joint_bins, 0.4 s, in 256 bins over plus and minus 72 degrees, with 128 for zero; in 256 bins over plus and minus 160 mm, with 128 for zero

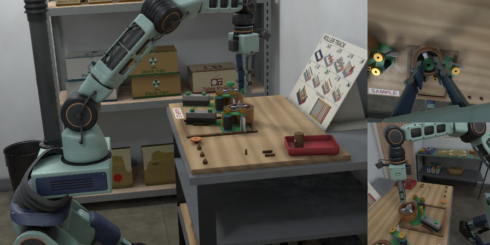R joints 4 40 48 67 -29 84 -163, 564 218 148, 0 0 -100, 38 -93 0, 26. Torso joints 219. Base. Camera 160 -1558 614, 10 95 -31, 99 -12 -5

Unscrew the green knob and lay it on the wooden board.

114 143 111 102 130 132 181 33 128 128 128 128
